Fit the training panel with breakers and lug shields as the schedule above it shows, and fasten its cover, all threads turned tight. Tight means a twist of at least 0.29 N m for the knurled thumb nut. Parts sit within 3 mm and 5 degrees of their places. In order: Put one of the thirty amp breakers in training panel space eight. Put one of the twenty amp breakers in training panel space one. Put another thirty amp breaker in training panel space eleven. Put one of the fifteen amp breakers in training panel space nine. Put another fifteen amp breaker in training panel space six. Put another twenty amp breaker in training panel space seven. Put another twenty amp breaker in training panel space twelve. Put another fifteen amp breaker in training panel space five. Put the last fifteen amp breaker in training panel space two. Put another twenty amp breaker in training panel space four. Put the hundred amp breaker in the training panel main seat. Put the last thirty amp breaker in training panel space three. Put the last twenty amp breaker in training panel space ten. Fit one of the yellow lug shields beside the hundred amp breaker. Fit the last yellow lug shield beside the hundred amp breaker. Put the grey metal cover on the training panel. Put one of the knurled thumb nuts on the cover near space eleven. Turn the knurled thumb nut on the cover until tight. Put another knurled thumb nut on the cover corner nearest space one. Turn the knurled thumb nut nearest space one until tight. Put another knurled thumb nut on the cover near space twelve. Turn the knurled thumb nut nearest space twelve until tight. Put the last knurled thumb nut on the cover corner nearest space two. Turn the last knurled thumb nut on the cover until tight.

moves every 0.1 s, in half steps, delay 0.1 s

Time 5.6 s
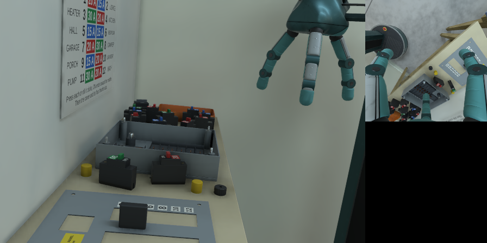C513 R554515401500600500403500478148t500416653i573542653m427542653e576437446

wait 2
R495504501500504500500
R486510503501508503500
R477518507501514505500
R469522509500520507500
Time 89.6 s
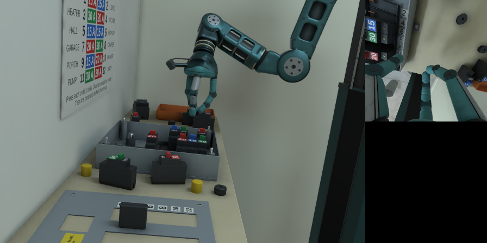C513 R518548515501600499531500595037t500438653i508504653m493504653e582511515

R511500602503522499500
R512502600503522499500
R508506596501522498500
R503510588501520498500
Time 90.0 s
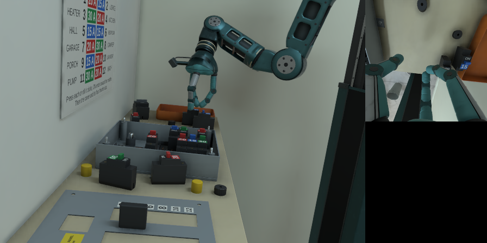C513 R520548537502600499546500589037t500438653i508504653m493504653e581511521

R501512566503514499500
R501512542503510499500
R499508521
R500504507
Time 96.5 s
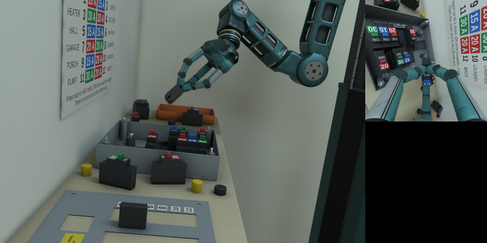C513 R506528483428566480434444551027t500491653i508505653m459524653e593513509

R503500499575432542500
R501500498579434540500
R500500500580436534500
R500500500582438526500
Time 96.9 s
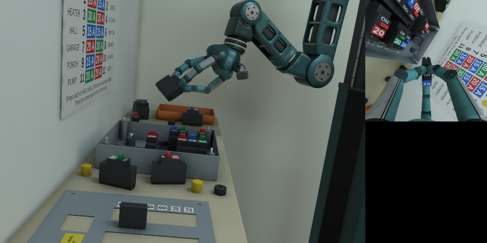C513 R506528483421557477448418478027t500491653i508505653m459524653e597513509

R497498501587438519500
R497498501589436511500
R498498499587434505500
R500498500586432504500
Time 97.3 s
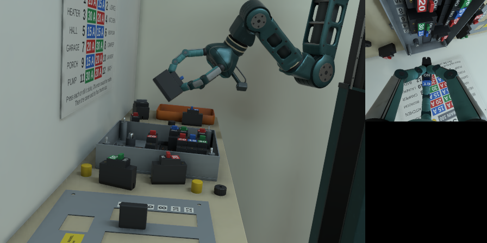C513 R506528482427564478483451415027t500491653i508505653m459524653e596513508

R500498500581428504500
R501498503580424503500
R501498503578422502500
R500498500573420502500
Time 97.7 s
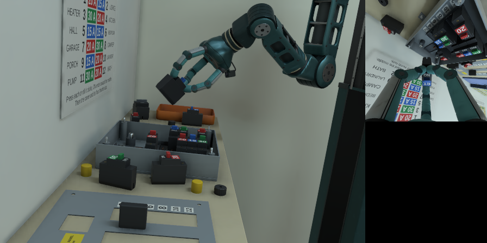C513 R506528483437576481537507407027t500491653i508505653m459524653e599513510

R499500497566422499500
R494506483542448488500
R490512466522478476500
R485514454512490468500
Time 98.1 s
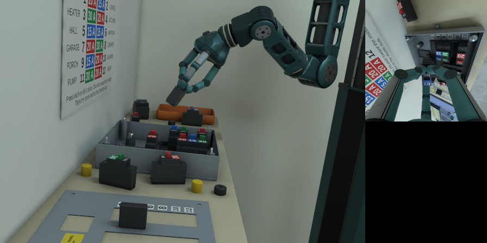C513 R505530479452586486571529436027t500491653i508505653m459524653e596513508

R484516453512494465500
R485514454512494465500
R488514453510494464500
R488514453510492464500
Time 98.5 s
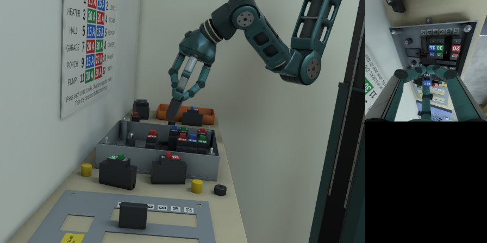C513 R503534469477597492580514441027t500491653i508505653m459524653e579510496

R488514458509492466500
R488510465506496474500
R491506476504498481500
R497504489502498489500
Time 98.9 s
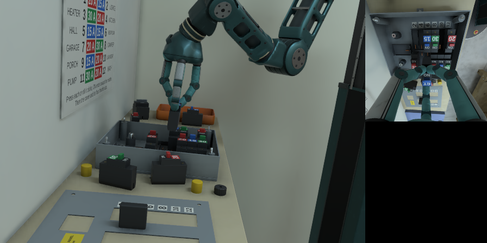C513 R501536461498600497584501445027t500491653i508505653m459524653e567504488

R500500496
hold
hold
hold
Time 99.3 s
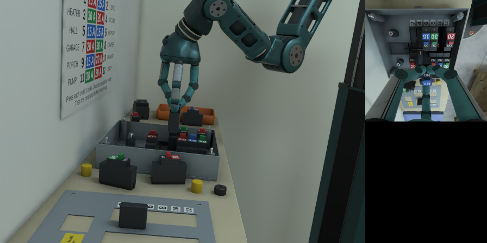C513 R501536461499600498584499445027t500491653i508505653m459524653e566503487

R497520501501500498500
R497540501501498498500
R499550502
R500552500
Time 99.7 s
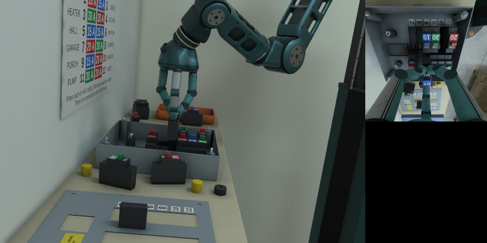C513 R501543461500600498584499446027t500491653i508505653m459524653e568504488

R500550500
R500542500
R500532500
R502526501
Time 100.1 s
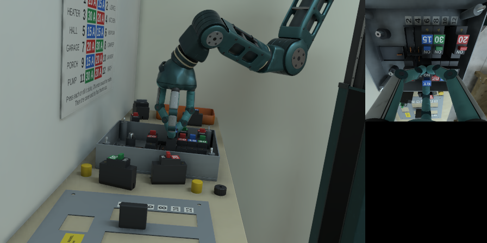C513 R501553461500600498584499446027t500491653i508505653m459524653e569505489

R502524501
R500522500
R500522500
R502530501t500500499i499499500
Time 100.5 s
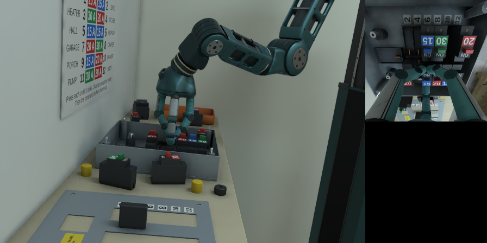C513 R500556461499600497584499446027t500492653i508505652m459524653e569505490

R501530498i498499500
R501526498
R500514500t500501501
R500502500t500501502
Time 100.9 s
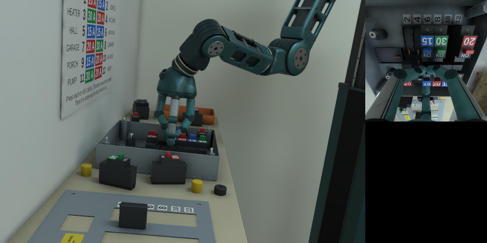C513 R501556461499600497584499446027t500491652i508504652m458524653e569505490

R500496500
R500492500
Rt500500498
R500494500t500501497
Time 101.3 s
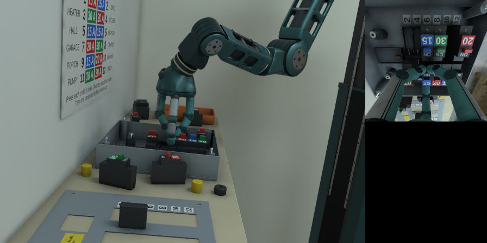C513 R501555461500600499584499446028t500491654i508505653m459524653e569505489

Rt500502495
Rt500503496
Rt500504497i499499499m493504500
Rt500506499i498499497m479512498
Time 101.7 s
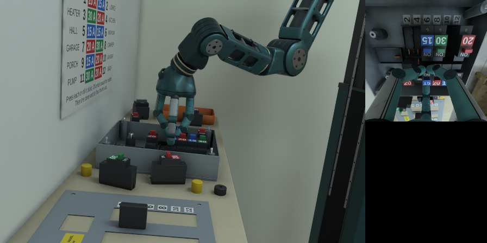C513 R501555461500600499584499446029t500490650i508505654m458524654e569505489

Rt500507501i497498497m479512498
Rt500508501i496498496
Rt500506501i497498499m501500500
Rt500502501i498499500m507496501
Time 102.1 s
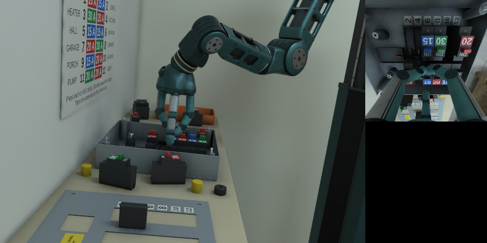C513 R500554461500600498584499446041t500495653i509505652m439535652e569505489

Rt500499500i498499500
Rt500496498m505497501
R504506498501500498500t500494496i498499499
Rt500493495
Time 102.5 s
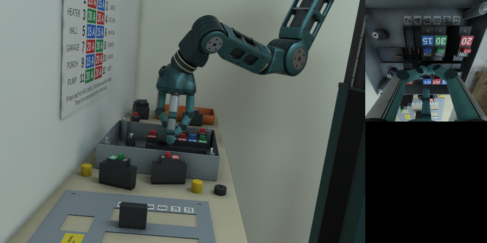C513 R501554461500600498584499446037t500492652i508505653m447531653e569505489

Rt500494497
Rt500499501i498499499
Rt500503503
R500496500t500505503i497498499
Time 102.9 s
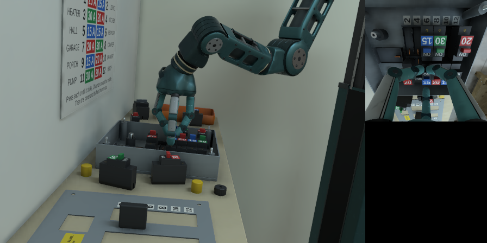C513 R501555461500600498584499446038t500488651i508504652m447531654e569505489

R501474503502502501500
R502456513502504501500
R508464542502516501500i499500500
R517482573503530499500i501500500m500500499
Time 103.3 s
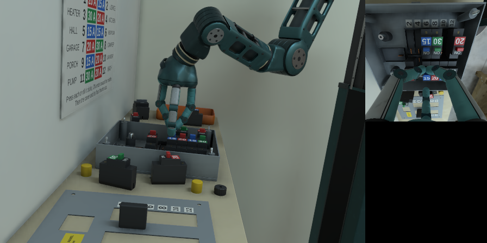C513 R501548465500600499581500442036t500491653i506504652m447531654e570506490

R521494587501538498500
R521500587500540500500
R521502587500540500500
R519502586501538498500
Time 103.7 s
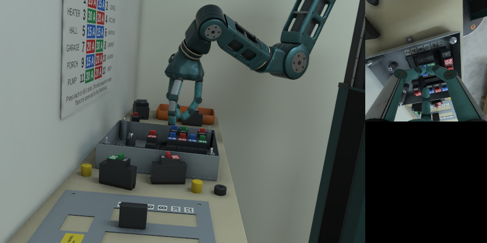C513 R506547484499600499561500421036t500491652i507504653m447530653e574508498

R520502584501538498500
R522502585503538499500
R521500587503538499500
R521502587500538500500
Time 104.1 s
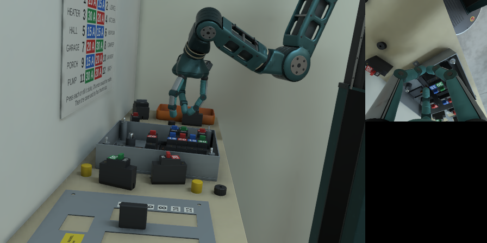C513 R510548503500600500536500407036t500491652i507504653m447530653e577510503

R519502586500540500500
R519500586501538498500
R520500584503538499500
R522502585503538499500
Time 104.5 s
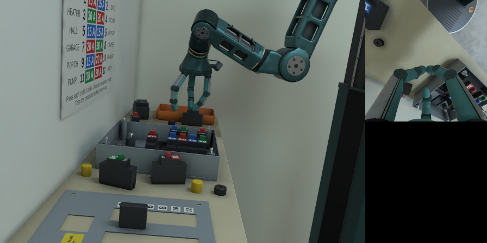C513 R515548521500600499507499400036t500491652i507504653m447530653e578511508

R521502587500538500500
R521500587500538500500
R519500586503538499500
R519502586503540499500
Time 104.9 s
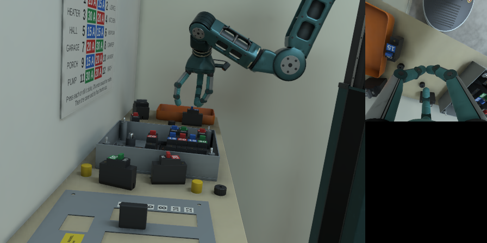C513 R519548540500600499478499402036t500491652i507504653m447530653e577510513

R520506584501538498500
R518510578500536500500
R514512562502530501500
R511512544503520499500
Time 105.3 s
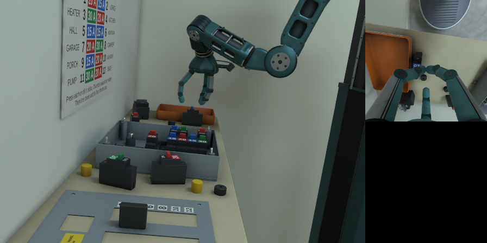C513 R523550557500600499453499412036t500491652i507504653m447530653e575509519

R506508522501510498500
R502504508500504500500
hold
hold
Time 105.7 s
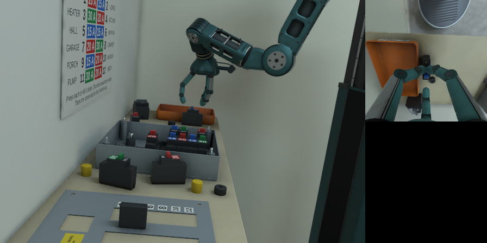C513 R524551560500600500449499414036t500491652i507504653m447530653e574509520

R501516498
R501534498501502498500
R498536499
R493528500
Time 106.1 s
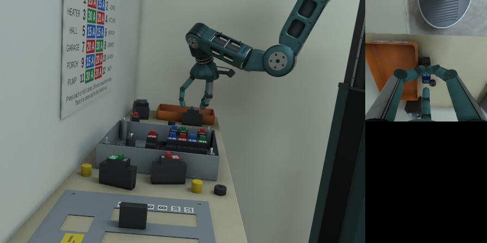C513 R524557560501600500448500415036t500491652i507504653m447531653e575509520

R496516500
hold
Rt500501500
hold
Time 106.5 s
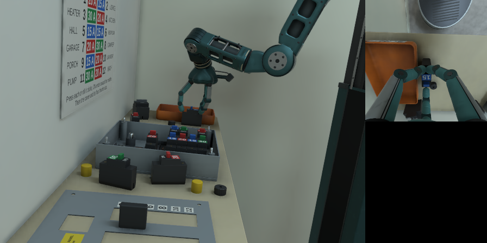C513 R523558560500600500448500415036t500491653i507504652m447531653e574509520

Rm509495500
Rt500501500m518490500
hold
Rm518490499
R500502500m519489497
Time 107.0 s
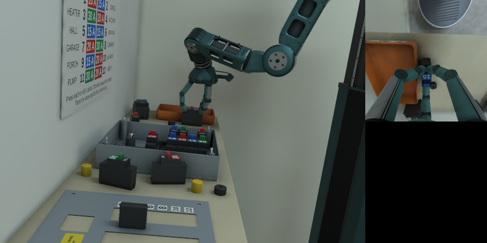C513 R523558559500600500448500415029t500491653i508505653m457525653e575509520

R499502502500500500500t500502499i498499499m520489496
Rt500503498i497498499
Rt500504497i496498498
R500502500i495497498
Rt500505497i495497497
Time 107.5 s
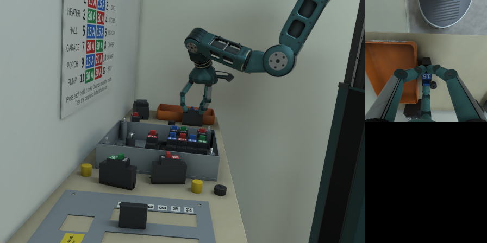C513 R523558560500600500448500415027t500491652i508504653m459524653e575509520

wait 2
R500476500503500502500
R500448500506498506500
R500420500507492511500
R502404497509484512500
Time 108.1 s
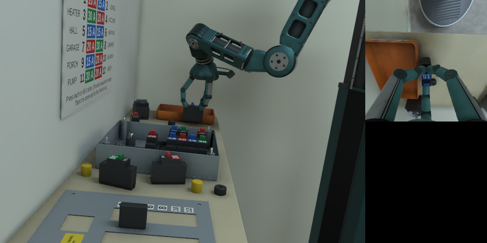C513 R523551560496600503449501414027t500491652i508504652m459524653e576510519

R497412489508474510500
R492436479505468503500
R482466459500464496500
R472490441498462492500
